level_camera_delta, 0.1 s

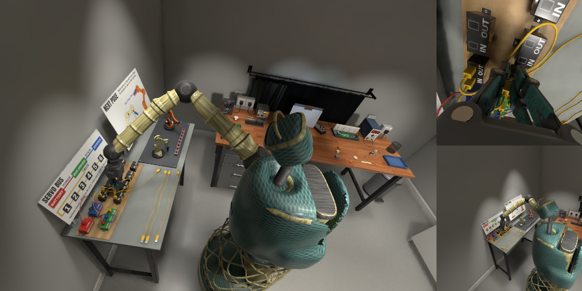R -419 1068 669, -2 97 -25, 100 0 -9, 13. Base. Camera 1140, 10 70 71, 99 -15 0

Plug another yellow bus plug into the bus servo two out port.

R508500500500500500487 B500500500
